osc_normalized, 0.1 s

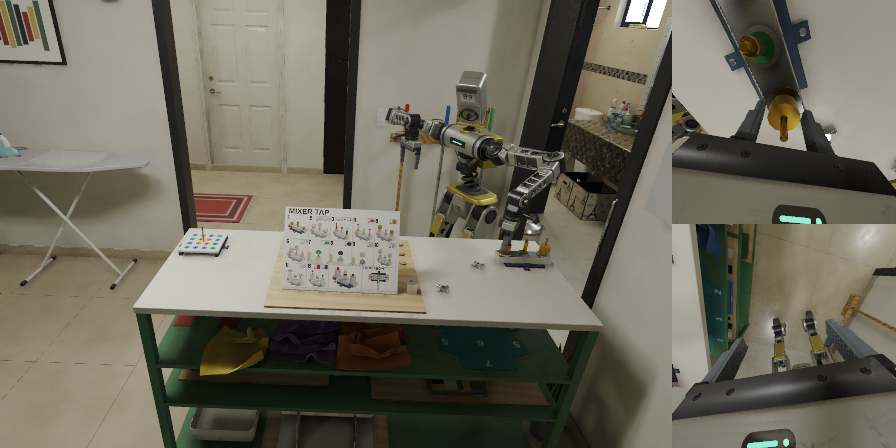R 404 7 262, 0 0 -100, 0 -100 0, 110. L 295 592 79, 0 0 -100, 86 51 0, 50. Base. Camera 1625 1700 927, -40 -81 -44, -90 43 3

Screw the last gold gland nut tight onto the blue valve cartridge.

[0.000, 0.000, 0.000, 0.000, 0.000, 0.000, -1.00, 0.000, 0.000, 0.000, -0.001, 0.000, 0.009, 0.42, 0.000, 0.000, 0.000]
